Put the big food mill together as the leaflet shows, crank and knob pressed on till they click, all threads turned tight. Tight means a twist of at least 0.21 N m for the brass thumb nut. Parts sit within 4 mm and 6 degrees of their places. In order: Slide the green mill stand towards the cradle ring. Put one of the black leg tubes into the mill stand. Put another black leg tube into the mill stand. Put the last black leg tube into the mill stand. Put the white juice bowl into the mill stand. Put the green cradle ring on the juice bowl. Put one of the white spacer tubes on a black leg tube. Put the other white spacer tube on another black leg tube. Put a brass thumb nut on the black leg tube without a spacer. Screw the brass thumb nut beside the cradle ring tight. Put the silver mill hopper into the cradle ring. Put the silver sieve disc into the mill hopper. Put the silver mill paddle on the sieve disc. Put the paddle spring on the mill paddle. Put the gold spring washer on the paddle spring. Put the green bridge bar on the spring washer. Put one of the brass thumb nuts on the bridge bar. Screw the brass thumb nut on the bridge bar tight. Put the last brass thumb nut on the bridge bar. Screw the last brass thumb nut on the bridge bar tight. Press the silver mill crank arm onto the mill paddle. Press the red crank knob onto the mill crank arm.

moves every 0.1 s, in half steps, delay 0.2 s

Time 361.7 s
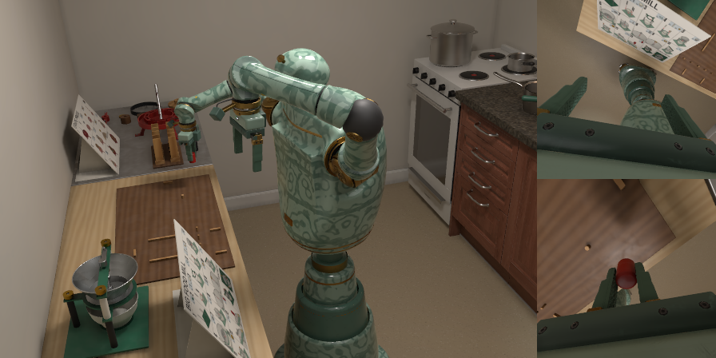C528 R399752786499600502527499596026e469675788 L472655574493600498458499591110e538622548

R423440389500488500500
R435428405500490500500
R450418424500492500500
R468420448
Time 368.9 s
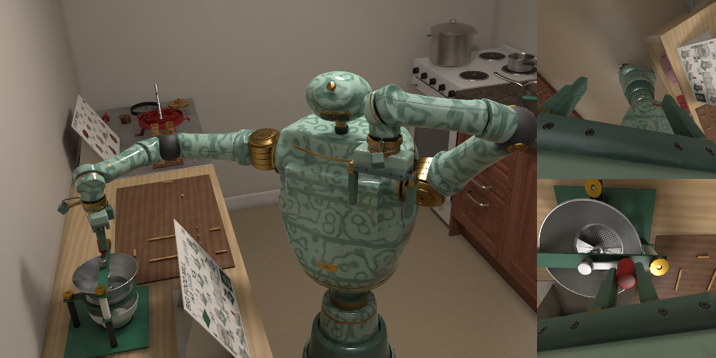C528 R358732601497600500457498590026e406679657 L543655508495600494414499552110e613622524

R499524502
hold
hold
R498520499
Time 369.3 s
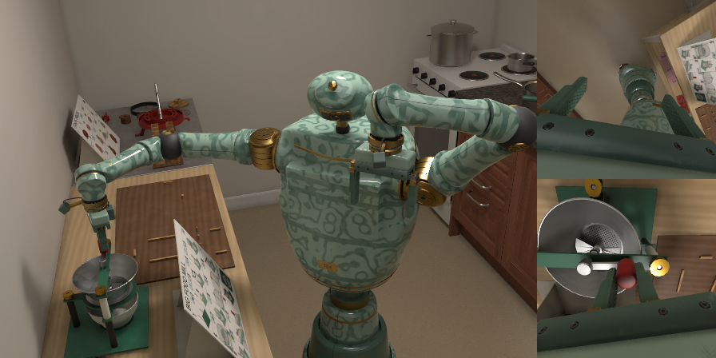C528 R359733602497600498457500590026e407680658 L544655509495600494414499552110e613622524

R498516499
R498508499
R498498499
R500492500
R500488500
hold
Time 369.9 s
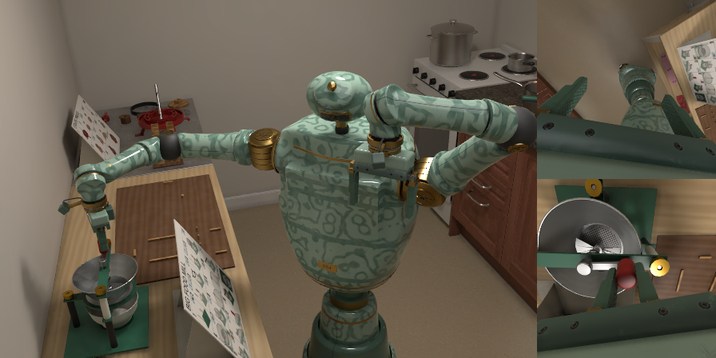C528 R359733601497600499457500590026e407679657 L543655508495600494414499552110e613622524

hold
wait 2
R502496501
R502498501
R502498501498500499520
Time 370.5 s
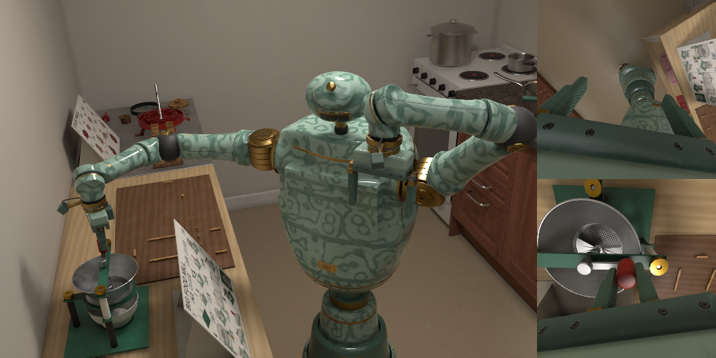C528 R358732601497600501457498590026e406679656 L543655508495600494414499552110e613622524

hold
R500498500500500500500
R500500500
R500496500
